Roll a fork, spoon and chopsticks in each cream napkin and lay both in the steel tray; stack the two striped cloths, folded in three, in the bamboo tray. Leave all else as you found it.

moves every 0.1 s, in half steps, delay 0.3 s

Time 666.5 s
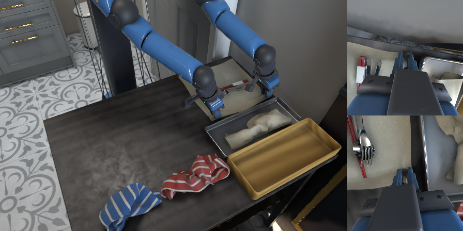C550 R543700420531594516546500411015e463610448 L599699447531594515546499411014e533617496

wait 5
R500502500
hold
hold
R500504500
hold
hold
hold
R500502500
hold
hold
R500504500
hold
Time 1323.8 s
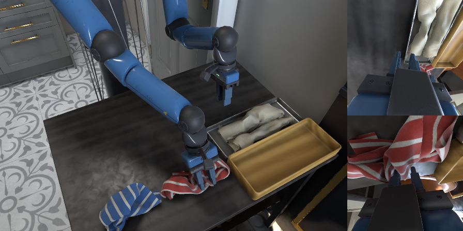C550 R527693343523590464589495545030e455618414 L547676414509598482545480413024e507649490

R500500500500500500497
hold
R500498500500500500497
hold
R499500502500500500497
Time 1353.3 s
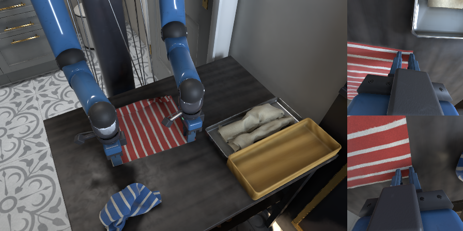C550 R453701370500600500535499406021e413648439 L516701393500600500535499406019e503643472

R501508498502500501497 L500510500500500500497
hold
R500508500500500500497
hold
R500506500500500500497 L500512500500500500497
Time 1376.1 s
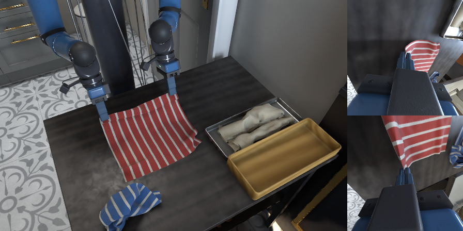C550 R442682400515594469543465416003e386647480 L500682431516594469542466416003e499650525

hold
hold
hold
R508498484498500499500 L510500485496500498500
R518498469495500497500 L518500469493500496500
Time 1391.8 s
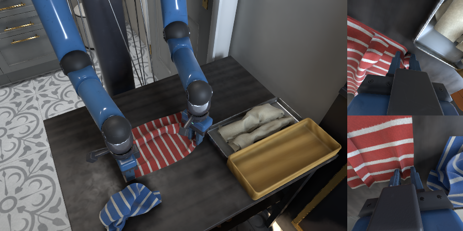C550 R465701357500600499545499411028e423641425 L521701391500600499573499432026e505642469

L501510503500500500497
R501508498502500501497
L501510503500500500497
R500506500500500500497
hold
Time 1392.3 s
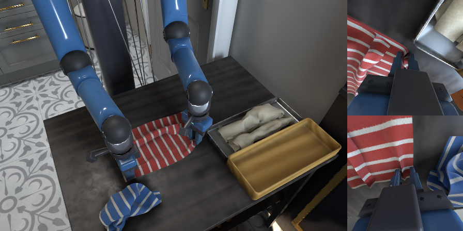C550 R465701357500600499545499411023e423641425 L521701391500600499573499432020e505642469

hold
R500508500500500500497 L502510501502500501497
hold
R500508500502500501497 L500510500500500500497
hold
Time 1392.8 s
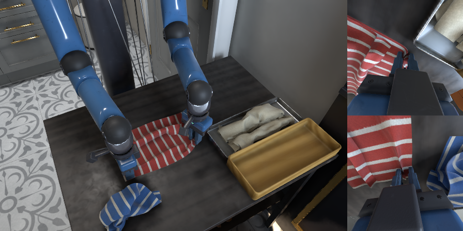C550 R465701357500600499545499411020e423641425 L521701391500600499573499432018e505642469

R500506500501500498497 L499510502500500500497
R500508500
R500508500500500500497 L502510501502500501497
hold
R500508500500500500497 L502510501501500498504
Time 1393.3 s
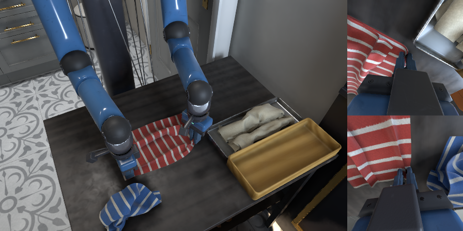C550 R465701357501600500545499411012e423641425 L521701391500600499573499432009e505642469

hold
R501506498502500501506
hold
R501508498
R500508500
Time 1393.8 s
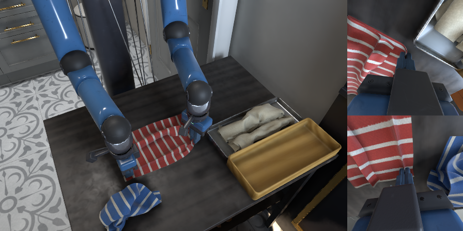C550 R465701357500600499545499411003e422641425 L521701391501600499573499432006e505642469

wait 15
R500510500
hold
R500508500
L500512500
hold
hold
L501510503
hold
hold
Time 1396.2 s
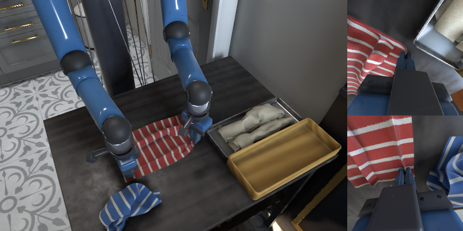C550 R465701357500600500545500411008e423641424 L521701391501600499573499432006e505642469

hold
hold
hold
hold
L500512500
hold
hold
L501510503
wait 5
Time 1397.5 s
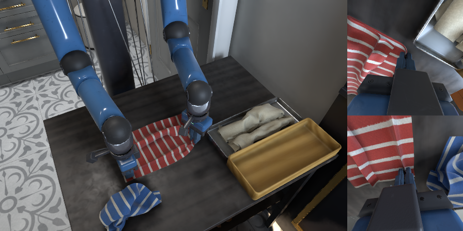C550 R465701357500600500545500411008e423641424 L521701391501600499573499432006e505642469

hold
L500512500
hold
R500510500500500500497 L501510503502500501497
hold
R500508500
R500508500502500501507
hold
R500508500500500500497 L502512501
R500508500500500500497 L502512501500500500507
L502510501
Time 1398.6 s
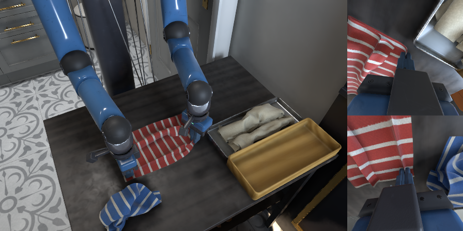C550 R465701357500600499545499411003e423641425 L521701391500600500573499432003e505642469

hold
hold
hold
hold
R499508502500500500507
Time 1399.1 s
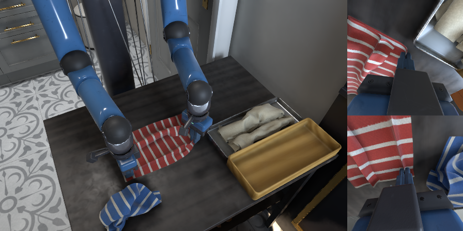C550 R465701357500600499545499411003e423641425 L521701391500600499573499432003e505642469

hold
hold
R499496502504500502500 L501500503502504501500
R497484505 L500490504502508501500
R497474505 L500482504502510501500
R495472509 L497478505500512500500
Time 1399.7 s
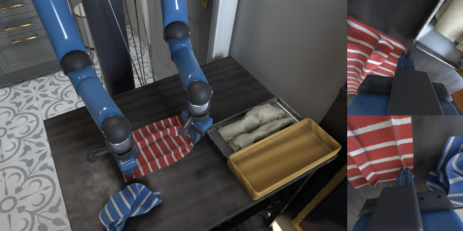C550 R465701357500600499545499411003e423641425 L521701391500600499573499432003e505642469

R494472512 L495476509500514500500
R492472516 L496480512500514500500
R491476518503500499500 L496484512500516500500
R490478520 L496486512500518500500
R488480523 L495488515503518499500
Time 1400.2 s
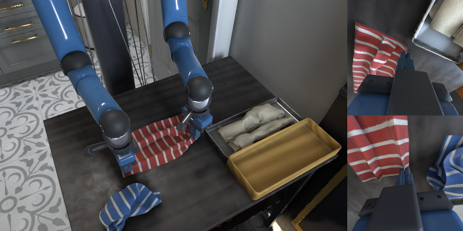C550 R464694359500600500545500411003e422642426 L521696392500600500566500425003e505642470

R486486527 L493490519503518499500
R486490529 L491490522500518500500
R485492530 L491494522500518500500
R485498530 L491498522500518500500
R485504530 L492500521500518500500
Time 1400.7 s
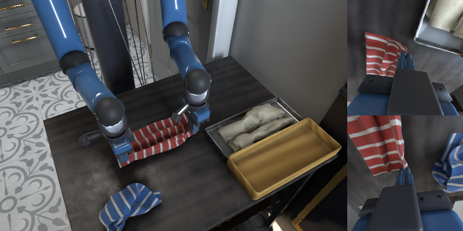C550 R461689365500600501545501411003e419644431 L519692396500600501552501415003e504644473

R486508529 L492502521500518500500
R486510529 L494506521500516500500
R487514525 L494506517500514500500
R489516521 L495508515500512500500
R488518519 L495508513500510500500
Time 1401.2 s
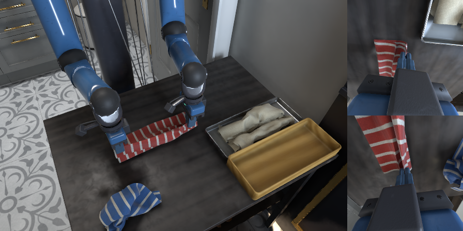C550 R457689373500600501545501411003e415647438 L517692402500600500537500407003e503646479

R491516513 L496508512501508498500
R495512509 L498506508
R497506505 L498504504500502500500
hold
hold
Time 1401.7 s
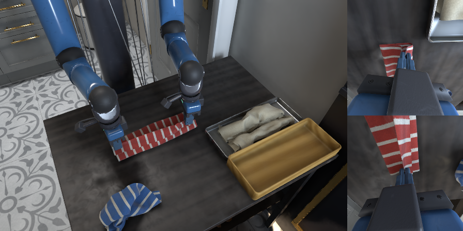C550 R454693379500600501545501411003e411649444 L515694406500600500527500404003e502647483

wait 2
R500500500499500502540 L502498501500500500540
R500500500499500502540 L502498501500500500540
R498500499500500500540 L499500502500500500540
R497498501500500500540 L499500502501500498540
R499498502500500500540 L500500500501500498534
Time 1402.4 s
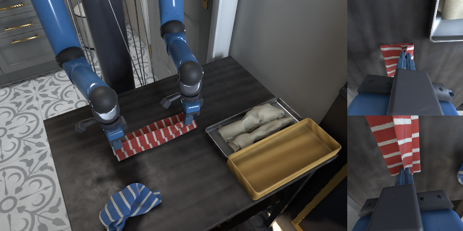C550 R454694379500600501545501411003e411649444 L515694406500600500526500403003e501648484

R502500501500500500536
hold
hold
hold
hold
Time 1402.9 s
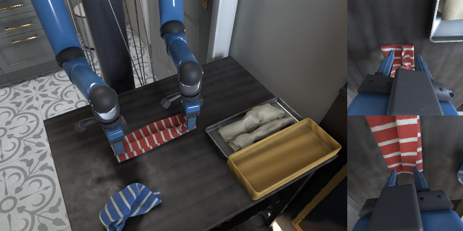C550 R453694379500600501545501411043e411649445 L515694406500600501526500403056e501648484

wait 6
R491500513498500499497 L491498518497494501497
R485500526495500497500 L482498536496488500500
R483502529495500497500 L478500543494486499500
R484502528495500497500 L480500539495484497500
R486504522495500497497 L484504532496486498497
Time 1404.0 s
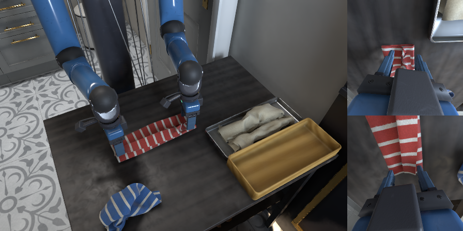C550 R453694380500600501545501411060e410650446 L514694408500600500528500404056e501648486

R489506517496500498500 L488506523496488498500
R492508512496500498497 L492508516496490500497
R495510509 L494510512497490501500
R497510505498500499497 L495510509498492499497
R498512504 L498512504
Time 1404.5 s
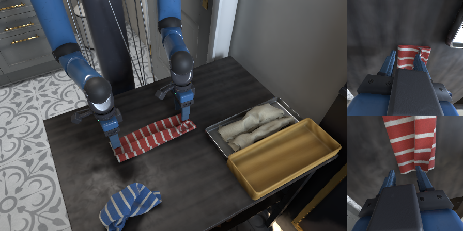C550 R449695387503600496545495411054e404651455 L509695417502600495540495409050e498650498

R499512502500500500497 L499512502500500500497
R499512502 L500512500
R500508500500500500497 L500508500500500500497
R500504500 L500504500
R500500500500500500497 L500502500500500500497
